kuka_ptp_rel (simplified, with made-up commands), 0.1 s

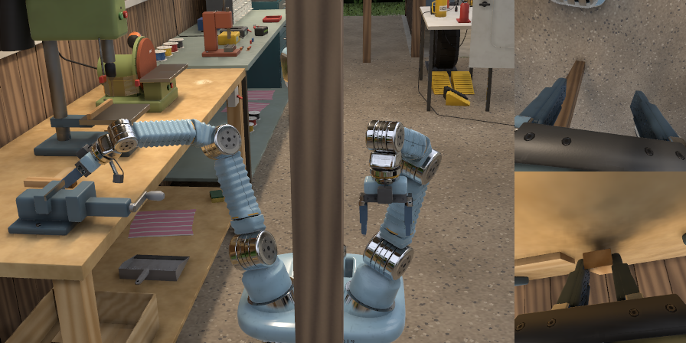R joints 17 -21 -22 86 -62 62 51, 172 -712 940, 0 -80 -60, 100 0 0, 33. L joints -29 10 -2 65 -22 111 18, 422 187 932, 5 3 -100, 5 100 3, 90. Torso joints 234. Camera 1903 157 1636, -92 -17 -35, -16 99 -4

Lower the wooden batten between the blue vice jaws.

R: PTP_REL {A1 -0.55, A2 1.16, A3 1.72, A4 -3.84, A5 0.47, A6 2.11, A7 -2.03}
R: GRIP(0.0)
L: PTP_REL {A1 -2.75, A2 -1.43, A3 2.10, A4 4.06, A5 -2.90, A6 -3.58, A7 0.61}
L: GRIP(86.8)
